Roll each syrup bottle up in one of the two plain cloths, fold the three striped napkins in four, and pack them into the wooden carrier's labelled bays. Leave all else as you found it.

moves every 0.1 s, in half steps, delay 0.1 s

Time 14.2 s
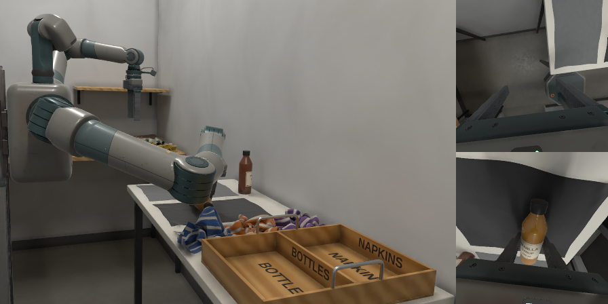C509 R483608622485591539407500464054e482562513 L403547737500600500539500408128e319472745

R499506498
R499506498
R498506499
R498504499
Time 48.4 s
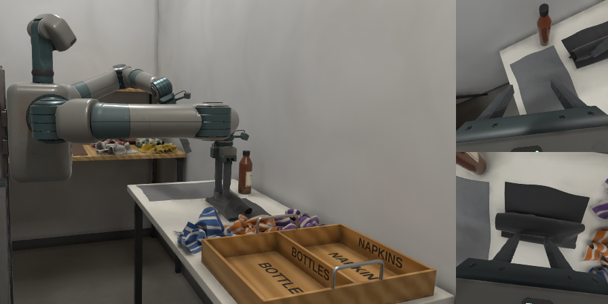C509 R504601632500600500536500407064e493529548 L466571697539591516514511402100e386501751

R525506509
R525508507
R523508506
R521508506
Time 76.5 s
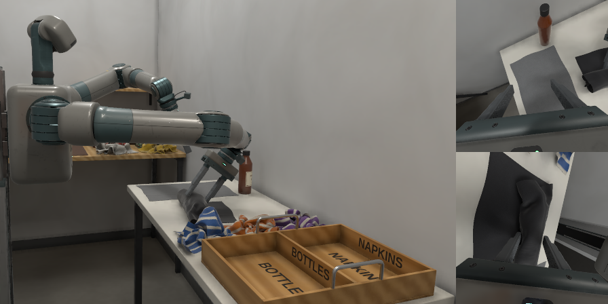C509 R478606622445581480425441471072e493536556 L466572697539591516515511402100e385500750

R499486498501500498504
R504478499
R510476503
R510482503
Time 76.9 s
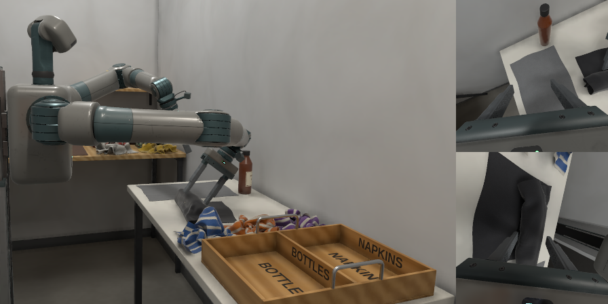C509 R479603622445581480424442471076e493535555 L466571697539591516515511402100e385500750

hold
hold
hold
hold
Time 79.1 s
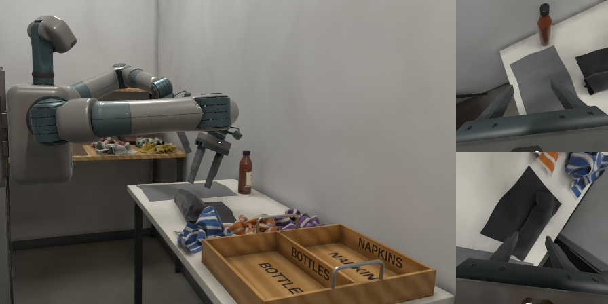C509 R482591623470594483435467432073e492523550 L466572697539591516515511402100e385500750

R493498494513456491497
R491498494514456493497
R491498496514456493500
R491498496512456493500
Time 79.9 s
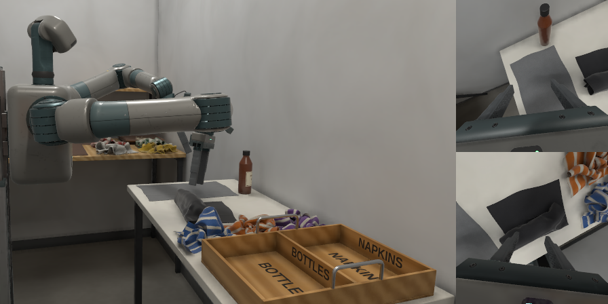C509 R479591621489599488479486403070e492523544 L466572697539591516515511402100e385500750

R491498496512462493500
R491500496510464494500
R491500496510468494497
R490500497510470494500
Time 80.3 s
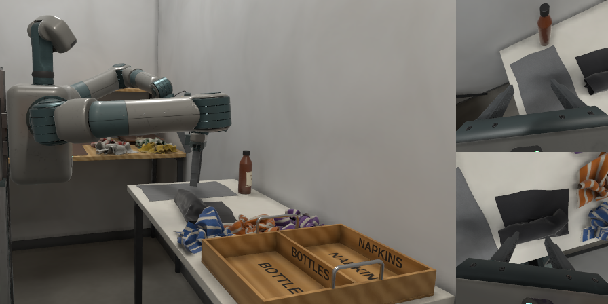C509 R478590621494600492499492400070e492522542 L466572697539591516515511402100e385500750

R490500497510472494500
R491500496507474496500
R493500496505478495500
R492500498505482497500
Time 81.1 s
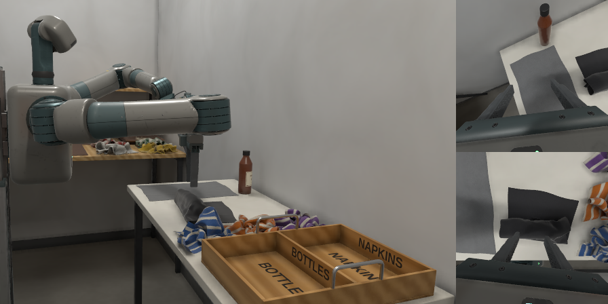C509 R476590620500600500525499403067e492523537 L466572697539591516515511402100e385500750

hold
R496508499
R492514498
R486522496502498501500
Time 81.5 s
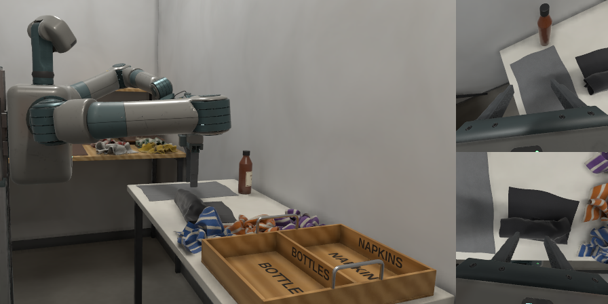C509 R476591620500600499526499403067e492524537 L466572697539591516515511402100e385500750

R483528495502496501503
R481530495
R483530495
R485526496500498500500
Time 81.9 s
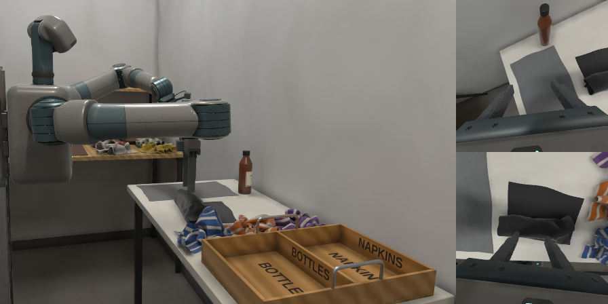C509 R473595619500600500527500404070e492526537 L466572697539591516515511402100e385500750

R486520496
R492514498
hold
hold
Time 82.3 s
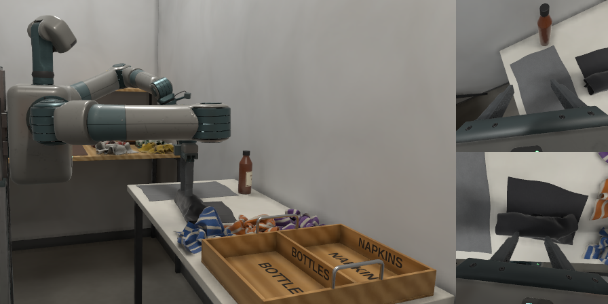C509 R471598619500600500528500404070e492529537 L466572697539591516515511402100e385500750

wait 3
R499504498
R499506498
R498508499
R498508499
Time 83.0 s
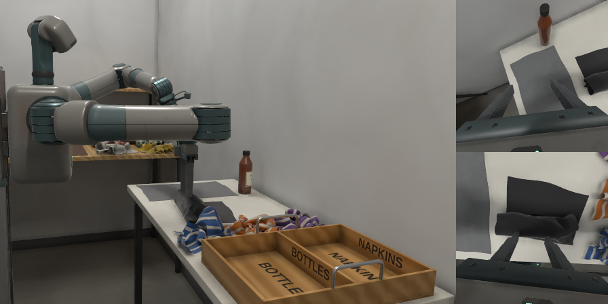C509 R471599619500600500528500404070e492529537 L466572697539591516515511402100e385500750

R498508499
R498508499
R498508499
R498500499
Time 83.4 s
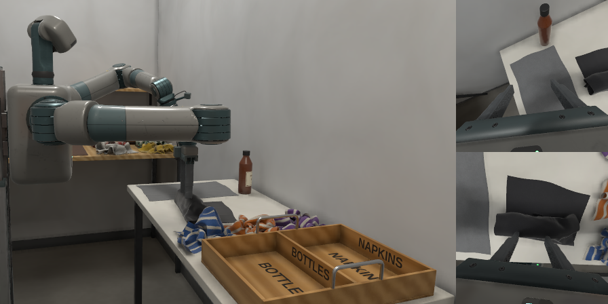C509 R471600619500600500528500404070e492530537 L466572697539591516515511402100e385500750

R499500498
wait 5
R498502499
R498504499
hold
R500504500
R506504502
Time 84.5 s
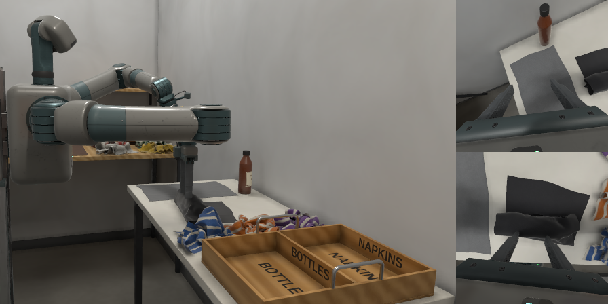C509 R471600619500600500528500404070e492530537 L466572697539591516515511402100e385500750

R512504501
R518504503
R522504504500500500500
R525504507
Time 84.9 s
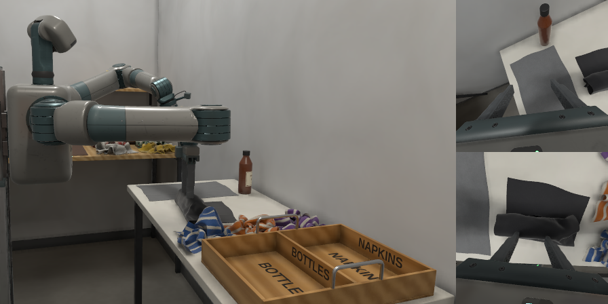C509 R473600620500600501528501404070e492530537 L466572697539591516515511402100e385500750

R525504507
R527504507
R529506508
R529506508
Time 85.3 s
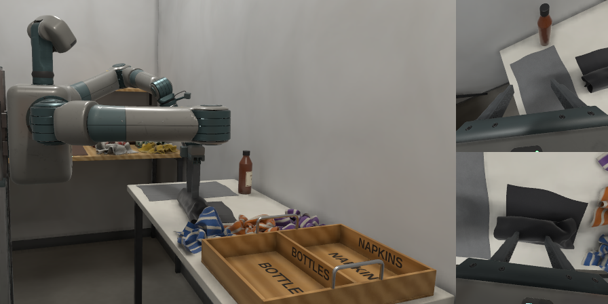C509 R477600621500600500528500404070e492530537 L466572697539591516515511402100e385500750

R529506508
R531506506
R531508506
R531508508
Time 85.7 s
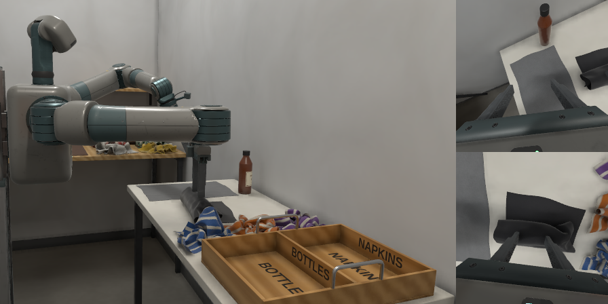C509 R482599622500600500528500404070e492530538 L466572697539591516515511402100e385500750

R529510508
R527510507
R525510507
R523510506
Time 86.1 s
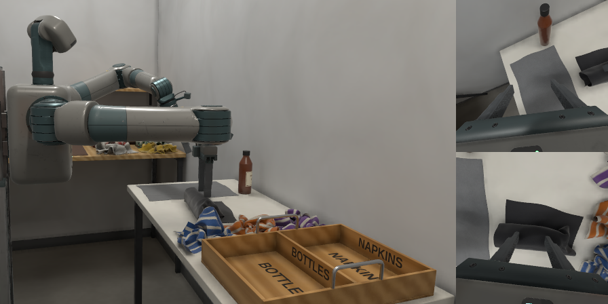C509 R488599624500600500528500404070e492531539 L466572697539591516515511402100e385500750

R521510506
R517510505
R515510504
hold
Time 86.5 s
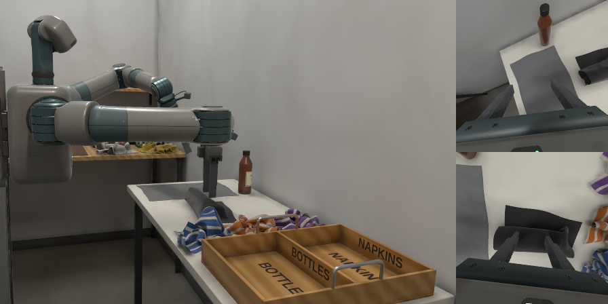C509 R492600625500600500528500404070e493531541 L466572697539591516515511402100e385500750

hold
hold
hold
hold
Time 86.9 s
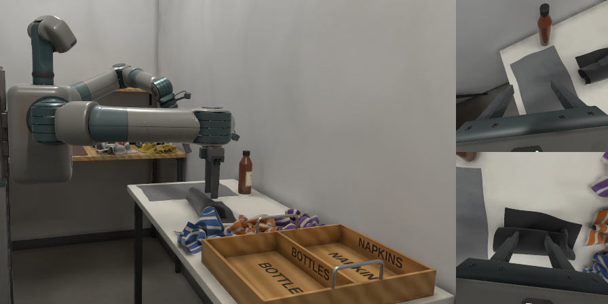C509 R493601625500600500528500404070e493532541 L466572697539591516515511402100e385500750

R500492500
R500482500
R500474500
R498474499
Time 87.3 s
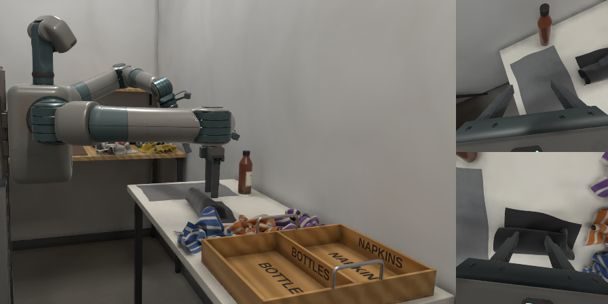C509 R493600625500600500528500404070e493531540 L467572697539591516515511402100e385500750

R492480498
R483488493
R468494489
R456496486
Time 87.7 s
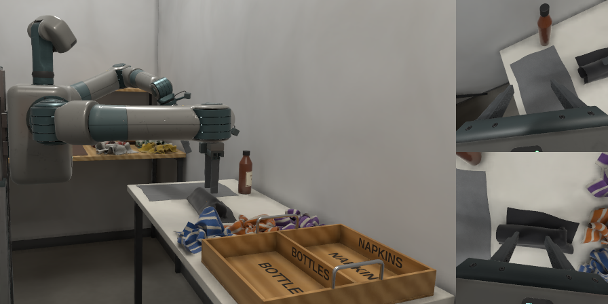C509 R491596625500600500528500404070e492529540 L466572697539591516515511402100e385500750

R454498486
R458500487
R472502490
R483502495
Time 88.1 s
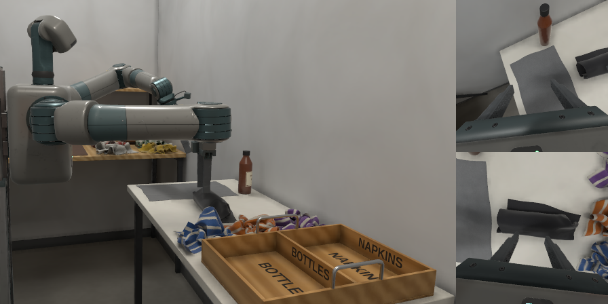C509 R485595623500600500528500404070e492529538 L466572697539591516515511402100e385500750

hold
hold
hold
hold
R513502506
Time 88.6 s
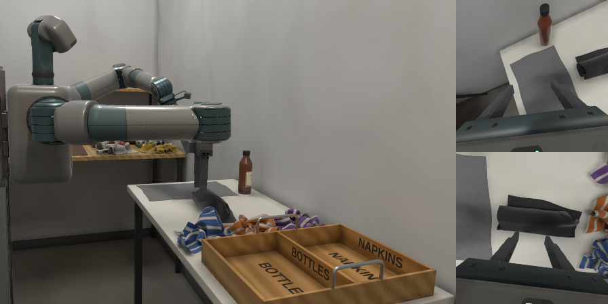C509 R483596622500600500528500404070e492529538 L466572697539591516515511402100e385500750

R526502511
R535504516
R535504517
R526508513
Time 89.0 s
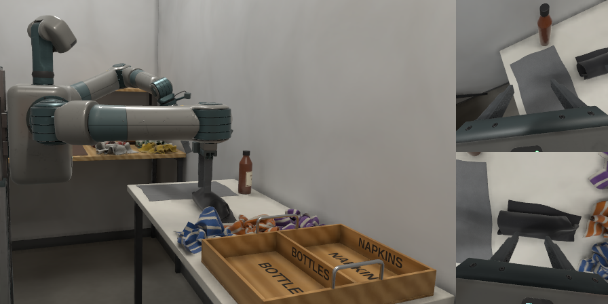C509 R487596625499600500528500404070e492529539 L466572697539591516515511402100e385500750

R517510507
R508512502
R504512501
hold
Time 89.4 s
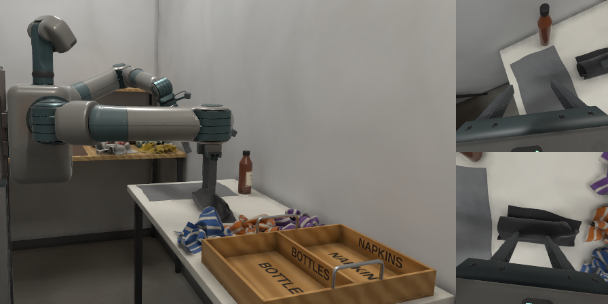C509 R491598626500600500528500404070e493530541 L466572697539591516515511402100e385500750

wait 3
R498502499
R498504499
R498506499
R499506498
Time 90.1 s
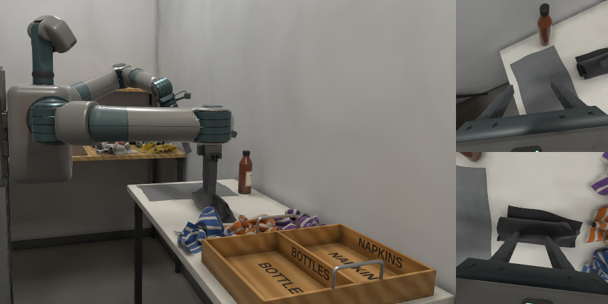C509 R491598626500600500528500404070e493531541 L466572697539591516515511402100e385500750

hold
hold
R502502501
R508504502
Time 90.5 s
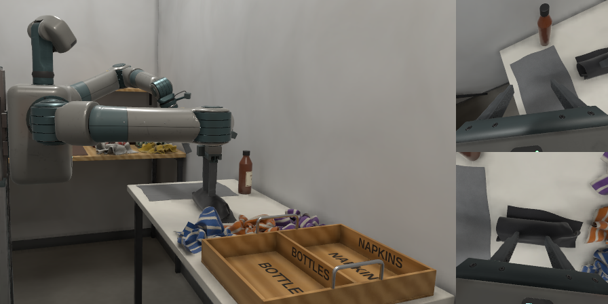C509 R491599626500600500528500404070e493531541 L466572697539591516515511402100e385500750

R515504504
R519504505
R523502506
R525502507
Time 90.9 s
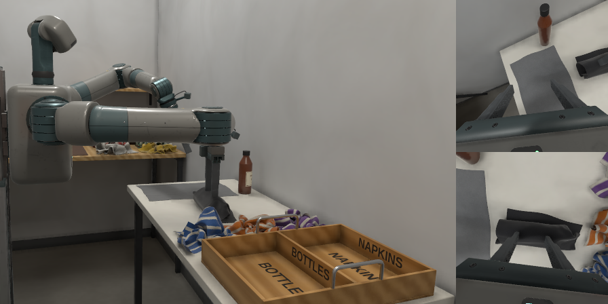C509 R494599627500600500528500404070e493532542 L466572697539591516515511402100e385500750

R525504507
R527504507
R527504507
R529504508
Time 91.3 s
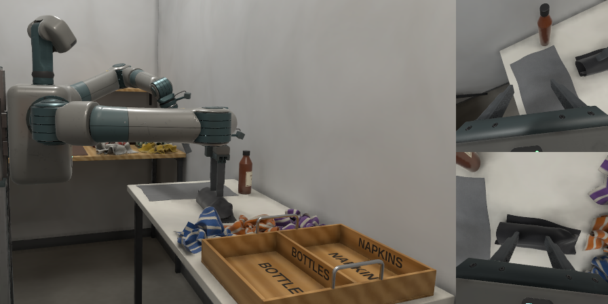C509 R499600629499600500528500404070e493532544 L466572697539591516515511402100e385500750

R529506508
R531506508
R530508506
R530508506
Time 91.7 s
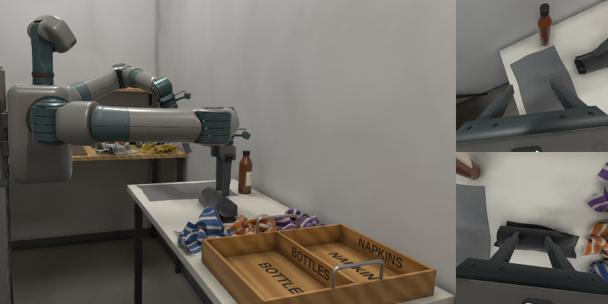C509 R503600630499600500528500404070e493532545 L466572697539591516515511402100e385500750

R528508505
R525510507
R523508506
R521506506
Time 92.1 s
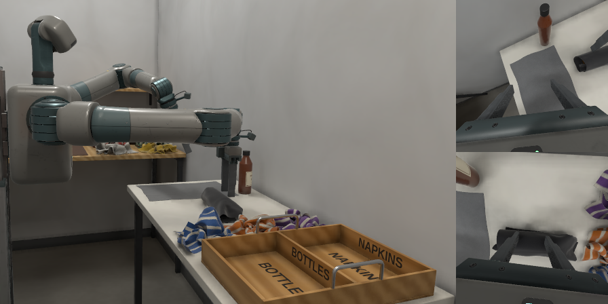C509 R508601631499600500528500404070e493533548 L467572697539591516515511402100e385500750

R519506505
R517506505
R514506504
hold
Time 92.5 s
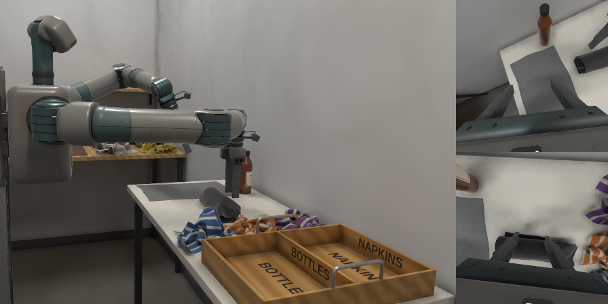C509 R512602632500600500528500404070e493533549 L466572697539591516515511402100e385500750

hold
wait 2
R498490499
R498480499
R500472500
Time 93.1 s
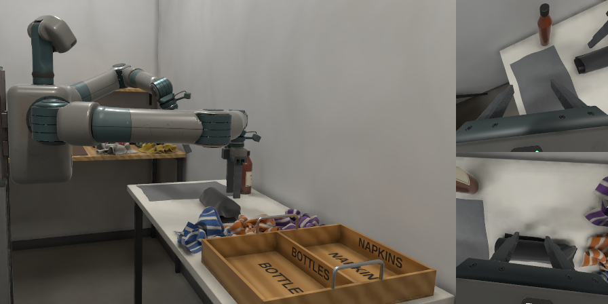C509 R512601633500600500528500404070e493533550 L467572697539591516515511402100e385500750

R498470499
R495476497
R487484494
R472492490
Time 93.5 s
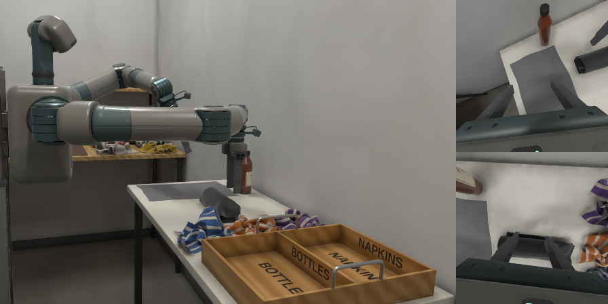C509 R512597632500600500528500404070e493531549 L466572697539591516515511402100e385500750

R454496486
R441498482
R435498481
R439500482
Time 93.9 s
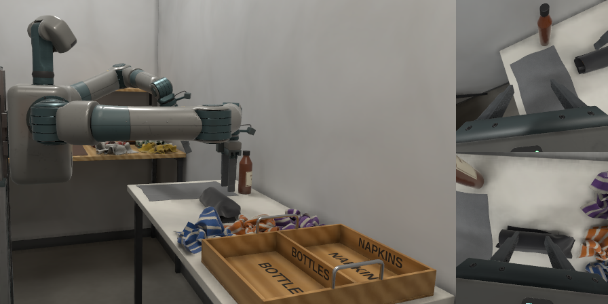C509 R506596631500600500528500404070e493530546 L466572697539591516515511402100e385500750

R448500484
R468500489
hold
hold
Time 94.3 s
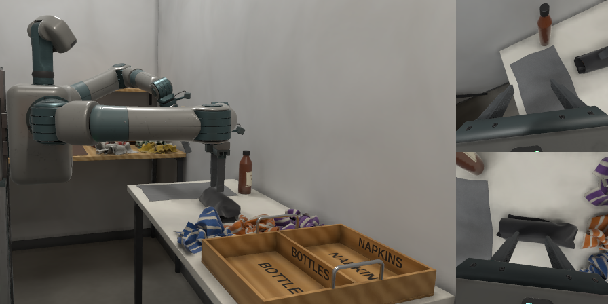C509 R497595628500600500528500404070e493530543 L466572697539591516515511402100e385500750

hold
hold
R496504499498498499500
R496508499
R496510499
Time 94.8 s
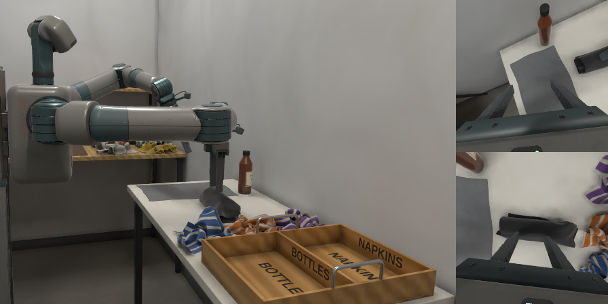C509 R497596628500600500529500404070e493530543 L466572697539591516515511402100e385500750

R496512499500498500500
R496510499500496500500
R496510499
hold
